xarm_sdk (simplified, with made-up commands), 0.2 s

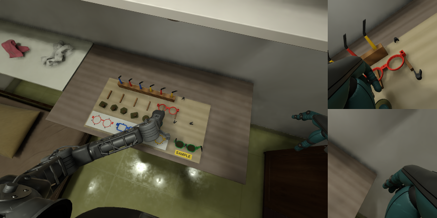R 449 -410 341, 0 0 -100, 100 0 0, 96, tips 15 -12 123, 21 106 124, 4 106 125, -13 107 122. L 412 99 62, -2 -1 -100, -100 -5 2, 14, tips 18 -26 106, 18 -67 107, 7 -43 74, -10 -40 66. Base. Head 17 69. Camera 213 16 821, 35 11 -93, 30 -96 0
right.set_servo_cartesian([449.0, -409.5, 340.9, -180.0, 0.0, 90.0])
right.set_gripper_position(850)
right.move_thumb(15.0, -12.1, 123.1)
right.move_index(21.1, 105.7, 124.2)
right.move_middle(4.0, 106.3, 125.3)
right.move_ring(-12.5, 106.7, 121.6)
left.set_servo_cartesian([412.1, 98.9, 62.0, 179.0, -0.5, -87.0])
left.set_gripper_position(126)
left.move_thumb(17.6, -26.2, 106.3)
left.move_index(17.6, -67.4, 107.5)
left.move_middle(6.5, -43.5, 74.0)
left.move_ring(-9.8, -40.4, 65.9)
base.move(0.0, 0.0, 0.0)
head.move(17.2, 68.8)

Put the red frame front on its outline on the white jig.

right.set_servo_cartesian([449.0, -409.3, 341.2, -180.0, 0.0, 90.0])
right.move_thumb(14.9, -12.0, 123.1)
left.set_servo_cartesian([431.7, 96.6, 62.4, 179.2, -0.9, -104.0])
left.set_gripper_position(127)
left.move_thumb(17.5, -26.3, 106.2)
left.move_middle(6.5, -43.6, 73.5)
left.move_ring(-9.8, -40.6, 65.7)
